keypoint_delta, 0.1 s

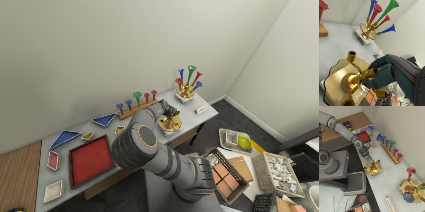R 94 616 439, 0 100 -1, 76 0 65, 26, tips 13 20 105, 20 59 105, 5 59 105. Camera 769, 2 76 65, 100 -3 0

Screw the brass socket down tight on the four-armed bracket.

R501500500515500508485499496t500505498i500499500m500499499
